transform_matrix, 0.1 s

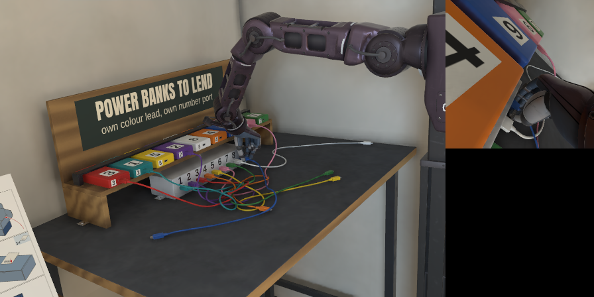R -66 -645 870, 0 0 -100, -100 4 0, 13, tips 13 26 104, 20 52 105, 6 51 105, -8 33 55, -18 32 50. Base. Camera 1081 158 1322, -76 -59 -29, -59 80 -9
matrix: -0.036 -0.999 0.001 -0.066 -0.999 0.036 -0.003 -0.645 0.003 -0.001 -1.000 0.870; gripper: 0.013; thumb: 0.013 0.026 0.104; index: 0.020 0.052 0.105; middle: 0.006 0.051 0.105; ring: -0.008 0.033 0.055; little: -0.018 0.032 0.050
base: 0.000 0.000 0.000

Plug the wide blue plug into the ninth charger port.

gripper: 0.000; thumb: 0.018 0.063 0.083; index: 0.017 0.034 0.096; middle: 0.005 0.034 0.095; ring: -0.008 0.033 0.052; little: -0.017 0.033 0.048
